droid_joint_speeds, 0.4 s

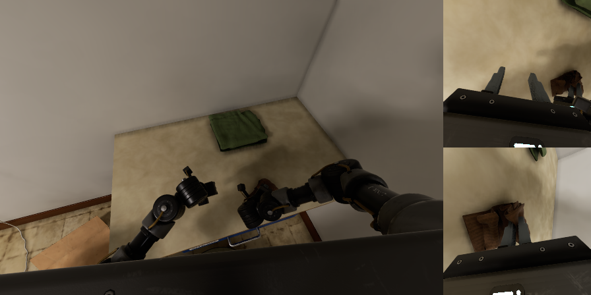R joints 43 22 -116 92 -2 -102 60, 422 -229 853, 65 -51 -57, 39 -42 82, 8. L joints 4 6 -40 107 -18 -85 70, 404 31 911, 34 -16 -93, 14 -97 21, 51. Torso joints 944. Base. Head -5 55. Camera 122 -7 1629, 57 -5 -82, -9 -100 0

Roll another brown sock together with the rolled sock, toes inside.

[0.03, -0.05, -0.12, 0.04, 0.00, -0.07, 0.10, 0.96, 0.00, 0.00, 0.00, 0.00, 0.00, 0.00, 0.00, 0.54, 0.000, 0.000, 0.000, 0.000, 0.00, 0.00]
